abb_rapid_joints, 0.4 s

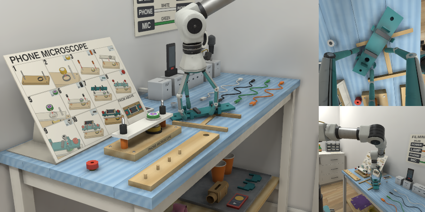R joints 99 50 -123 93 -93 66 85, 524 -289 22, 2 -12 -99, -75 65 -9, 91, tips 0 -52 200, 45 26 200, -45 26 199. Torso joints 340. Base. Camera -41 847 412, 50 -82 -28, -85 -52 -3
MoveAbsJ [99.4,50.3,-122.6,93.2,-93.4,66.3,84.6], vmax, fine, tool0;
g_MoveTo 91.4;
Set_thumb [0.0,-52.3,199.8];
Set_index [44.9,26.3,199.8];
Set_middle [-45.0,26.0,199.2];
Set_torso [340.0];
Set_base [0.0,0.0,0.0];

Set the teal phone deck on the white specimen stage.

MoveAbsJ [99.0,50.3,-122.6,93.0,-93.8,65.8,84.7], vmax, fine, tool0;
g_MoveTo 88.4;
Set_thumb [0.0,-50.3,199.8];
Set_index [42.9,24.3,199.8];
Set_middle [-42.0,24.0,199.2];
Set_base [0.0,0.1,0.0];
